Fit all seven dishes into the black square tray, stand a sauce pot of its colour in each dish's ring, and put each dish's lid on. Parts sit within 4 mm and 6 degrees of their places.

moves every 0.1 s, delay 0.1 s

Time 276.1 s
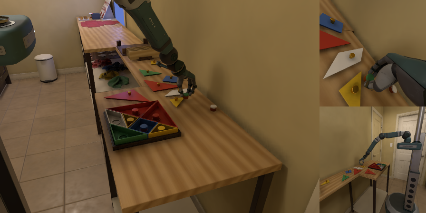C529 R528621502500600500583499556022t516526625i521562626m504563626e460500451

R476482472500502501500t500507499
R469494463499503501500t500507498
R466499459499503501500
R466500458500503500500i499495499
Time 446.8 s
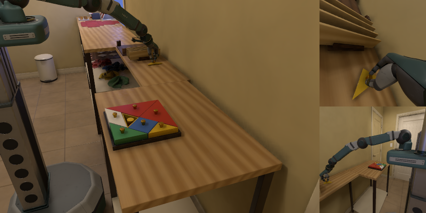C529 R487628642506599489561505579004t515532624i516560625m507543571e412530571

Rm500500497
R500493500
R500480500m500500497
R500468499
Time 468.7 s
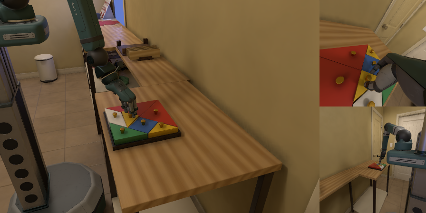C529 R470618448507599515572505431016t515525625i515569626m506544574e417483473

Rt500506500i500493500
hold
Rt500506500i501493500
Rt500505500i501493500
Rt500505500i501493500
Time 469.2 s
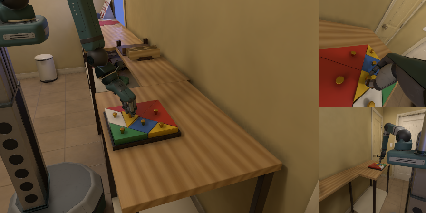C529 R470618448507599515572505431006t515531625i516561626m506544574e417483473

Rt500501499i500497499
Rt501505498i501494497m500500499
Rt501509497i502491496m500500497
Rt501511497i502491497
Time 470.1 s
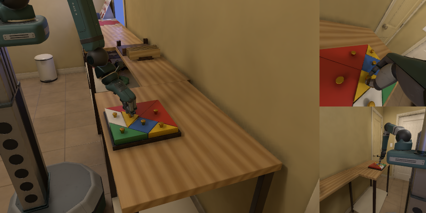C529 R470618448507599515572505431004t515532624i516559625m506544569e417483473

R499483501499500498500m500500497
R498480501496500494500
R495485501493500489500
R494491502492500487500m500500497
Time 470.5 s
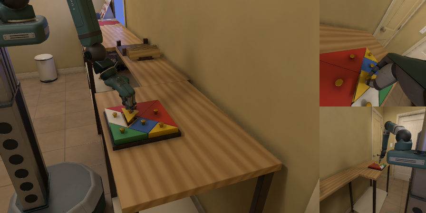C529 R469613448512599512572500431004t515532624i516559625m506544566e415478474

R495493502492501487500
R497495501494501490500
hold
hold
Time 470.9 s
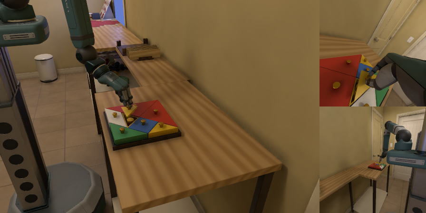C529 R468609448529596502570480431004t515532624i516559625m506544563e415479474

R500501501500500500500
hold
hold
hold
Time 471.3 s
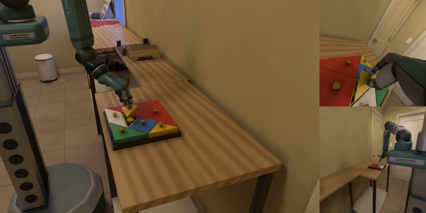C529 R468609449530595501570479431004t515532624i516559625m506544563e415479474

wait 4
R499500499501501500500
R499501499502502499500
R499503499502502499500
R499506499502502500500
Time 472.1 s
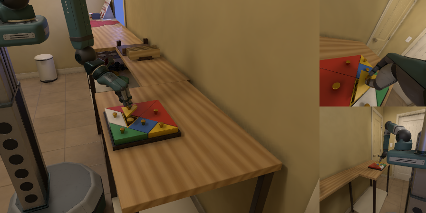C529 R468610448531595503568480429004t515532624i516559625m506544563e415480473

R499508499
R500509500
R500508500500500499500
R500507500
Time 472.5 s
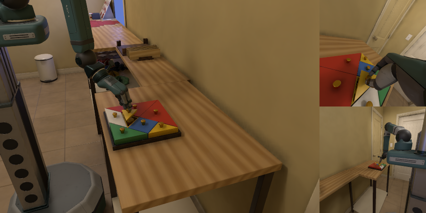C529 R467614448531595503567481428004t515532624i516559625m506544563e416483472

R500505500
R500504500500500500500
R499503500
R499502501
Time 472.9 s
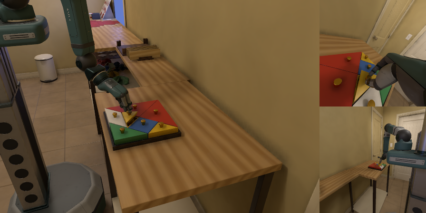C529 R468615448531595503567481428004t515532624i516559625m506544563e417485472

R498500502
R497500503
R498501503t502510497m500501499
R501502501502500503500
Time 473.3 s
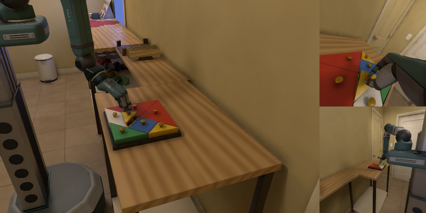C529 R466616449531595503567481428004t515532624i516559625m506544563e417485472

R503502499503500505500
R503502499503500506500
R503503499504500506500
R503503499504500506500
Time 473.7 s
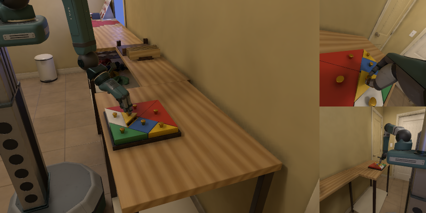C529 R467617449524597508568489428004t515533624i516559625m506545562e417484473

R503503499503500506500
R503502499503500506500
R503502499504500506500
R503502498504500506500
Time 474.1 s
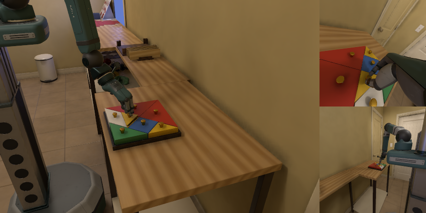C529 R469619449514598514569500428004t515533624i516559625m506545562e417483473

R503502498503500505500
R503501498502500503500
R503500498
hold
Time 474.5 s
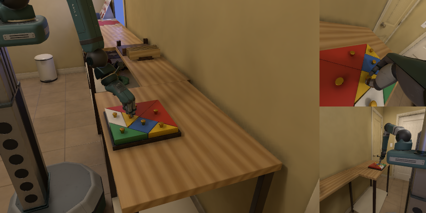C529 R470619448509598517569506428004t515533624i516559625m506545562e417484473

hold
hold
R500501499
hold
R500501500
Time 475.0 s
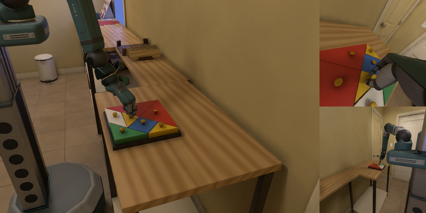C529 R470619448509598517569506428004t516533624i516559625m506545562e417484473

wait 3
Rt501505499i500496499
Rt500499500i500499500
Rt500498500i500502500
Rt500496500i500504500
R500501500t500493500i499509500m500500502
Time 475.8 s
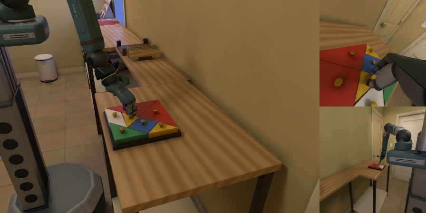C529 R470620448509598517569506428007t515531624i516560626m506545562e417484473

Ri499508500m500497504
Rt500497500m500499505
Rm500498505
Rm500500507
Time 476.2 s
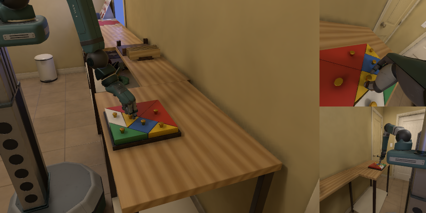C529 R470620448509598517569506428016t515525624i515568626m506543566e417484473

hold
Ri500499500m500501504
hold
Rm500501502
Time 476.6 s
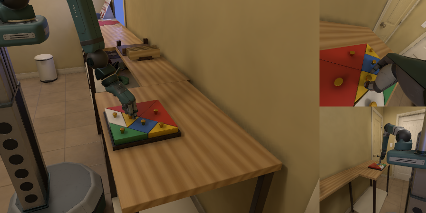C529 R470620448509598517569506428016t515525624i515569626m506543573e417484473

R500494500t500489500i500512500
R500484500t500483500i500517500
R498474501
R496468502
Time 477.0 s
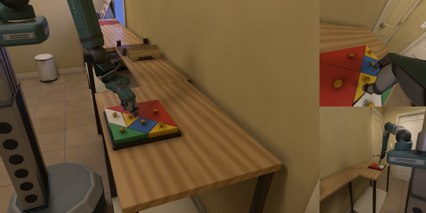C529 R470613448510598517569506428038t515511624i515583626m506544574e415479474

R488467507
R477468514
R470471517
R470475517
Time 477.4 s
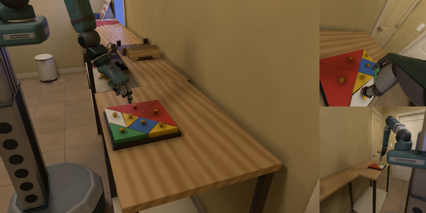C529 R461599453510598517569505428042t515508624i515585626m506544575e407464479

R476480515
R482485511
R489490507
R495496503
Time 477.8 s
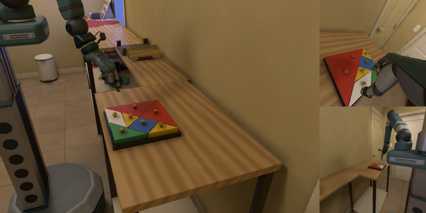C529 R452593457510598516569505427042t515508624i515585626m506544575e401457482

hold
hold
R500500500500500500500
R500500500
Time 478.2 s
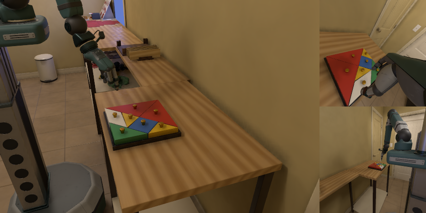C529 R452592458509598517569506428042t515508624i515585626m506544575e400456483

hold
hold
hold
hold
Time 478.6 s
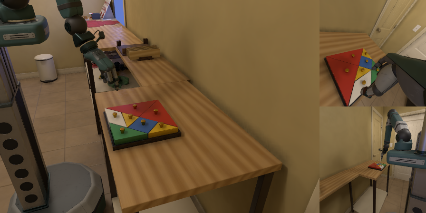C529 R452592458509598517569506428042t515508624i515585626m506544575e400456482

hold
hold
hold
hold
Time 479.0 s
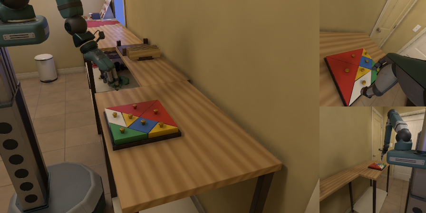C529 R452592458509598517569506428042t515508624i515585626m506544575e400456482

done
